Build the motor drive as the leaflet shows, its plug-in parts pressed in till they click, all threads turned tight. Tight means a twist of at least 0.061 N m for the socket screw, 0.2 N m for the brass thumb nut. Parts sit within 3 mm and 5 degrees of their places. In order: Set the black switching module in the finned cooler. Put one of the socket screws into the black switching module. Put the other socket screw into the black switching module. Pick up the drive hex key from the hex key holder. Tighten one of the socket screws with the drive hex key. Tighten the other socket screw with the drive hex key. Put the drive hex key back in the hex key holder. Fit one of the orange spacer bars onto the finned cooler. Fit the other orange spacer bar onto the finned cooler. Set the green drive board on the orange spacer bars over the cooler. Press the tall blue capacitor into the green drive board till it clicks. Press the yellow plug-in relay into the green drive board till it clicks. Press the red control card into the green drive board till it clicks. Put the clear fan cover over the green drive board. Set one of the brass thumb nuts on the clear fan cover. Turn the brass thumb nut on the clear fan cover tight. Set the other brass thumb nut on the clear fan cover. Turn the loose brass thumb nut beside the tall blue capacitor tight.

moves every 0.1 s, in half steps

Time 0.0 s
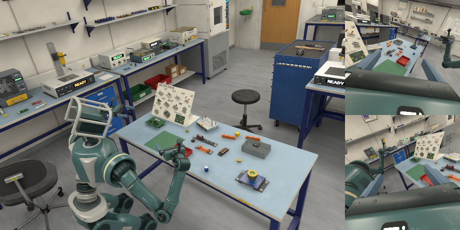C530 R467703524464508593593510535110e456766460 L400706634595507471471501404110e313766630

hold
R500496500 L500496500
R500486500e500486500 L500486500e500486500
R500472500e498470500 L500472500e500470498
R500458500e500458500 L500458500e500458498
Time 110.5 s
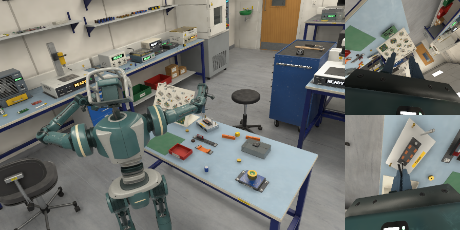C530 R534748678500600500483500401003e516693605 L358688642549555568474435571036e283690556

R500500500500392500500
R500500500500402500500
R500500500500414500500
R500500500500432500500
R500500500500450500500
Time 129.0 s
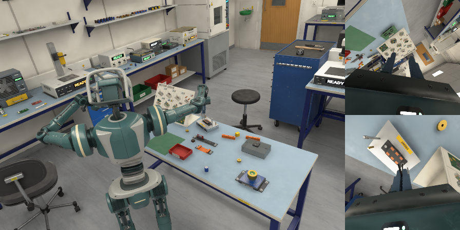C530 R534750678500600499401500511003e516693606 L358688642549555568474435571036e283690556

R500500500502610500500
R500500502500612500500
R500500502500612500500
R500500502500612498500
R500500500502612498500
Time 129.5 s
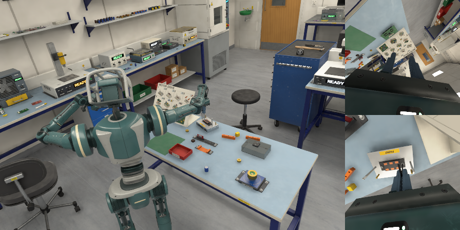C530 R534750678500600499456501590003e515694606 L358688642549555568474435571036e283690556

R500500500502612500500
R500500500502612500500e505496497
R500500502500612500500
R500500502500612500500
R500500500500612500500
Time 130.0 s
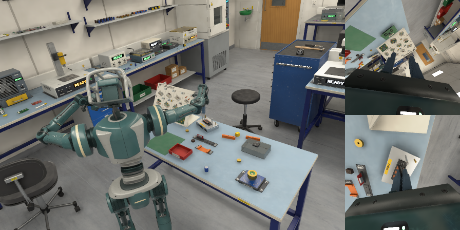C530 R534750678500600500552500586003e515694606 L358688642549555568474435571036e283690556

R500500500500610498500
R500500500500600498500
R500500500500588500500
R500500500500568500500
R500500500500550500500
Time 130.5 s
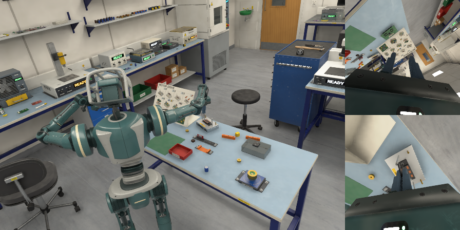C530 R534750678500600500597500524003e515695606 L358688642549555568474435571036e283690556

R500498500500520500500
R500496500500496500500
R500494500500490500500
R500494500500490500500
R500494500500480500500
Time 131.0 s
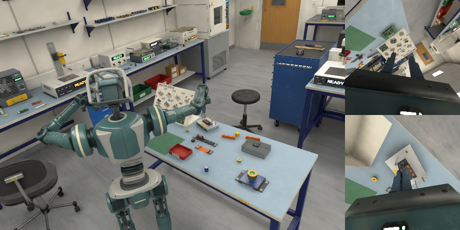C530 R534749678500600500599500514003e515695606 L358688642549555568474435571036e283690556

R500498500500462500500
R500500500500440500500e503492496
R500500500500422500500
R500498500500406500500
R500500500500394500500
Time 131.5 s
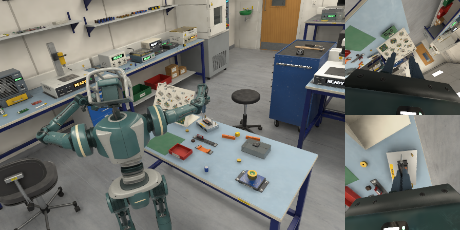C530 R534748678500600500581500559003e516694605 L358688642549555568474435571036e283690556

R500500500500388502500
R500500500500388502500
R500500502500388500500
R500500500500386500500
R500500500500386500500
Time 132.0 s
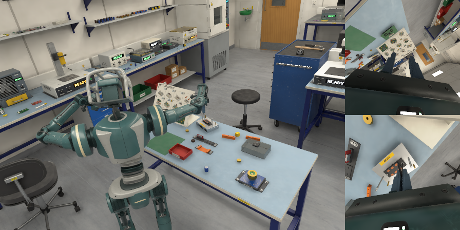C530 R534748678501600500494500600003e516694606 L358688642549555568474435571036e283690556

R500500500500386502500
R500500500500386500500e504490501
R500500500500386500500
R500500500500386500500
R500500500500386502500
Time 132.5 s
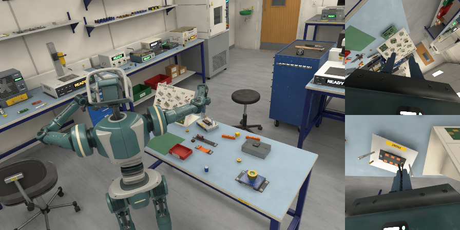C530 R534748678500600500412500547003e516693605 L358688642549555568474435571036e283690556

R500500500500386500500
R500500500500388500500
R500500500500388500500
R500500500500388500500
R500500500500396500500
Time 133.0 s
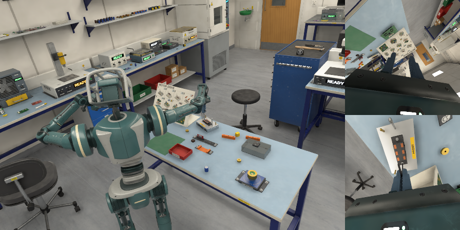C530 R534748678500600500419500442003e516693605 L358688642549555568474435571036e283690556

R500500500500410500500
R500500500500430500500
R500500500500448500500
R500500500500472500500
R500500500500490500500
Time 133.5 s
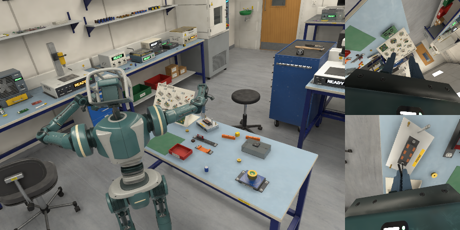C530 R534749678500600500462500407003e516693605 L358688642549555568474435571036e283690556

hold
hold
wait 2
R500502498
R500504498
R500506500
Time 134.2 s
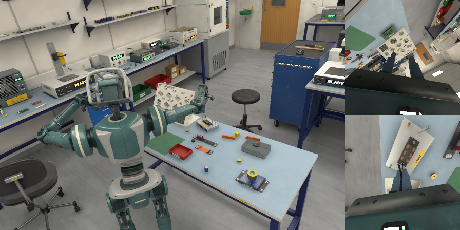C530 R534749678500600500463500407003e516693605 L358688642549555568474435571036e283690556

R500506502
R500506500
hold
hold
hold
hold
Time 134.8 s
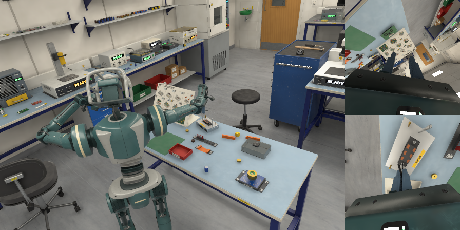C530 R534750678500600500463500407003e516693605 L358688642549555568474435571036e283690556

R500504500500516500500
R500504502500536500500
R500506502500556500500e500496502
R500506502500570500500
R500506500500586500500
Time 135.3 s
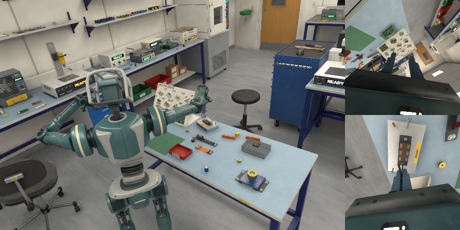C530 R534750678500600500433500426003e516693605 L358688641549554568474435571036e283690556

R500506500500598500500
R500506500500602500500
R500506500500604500500
R500506502500604500500
R500506502500602500500
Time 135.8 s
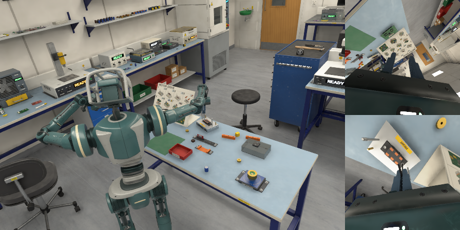C530 R534750678500600500401500514003e516694605 L358688641549554568474435571036e283690557

R500506502500594500500
R500506500500582500500
R500506500500566500500
R500506500500548500500e502494500
R500506502500528500500
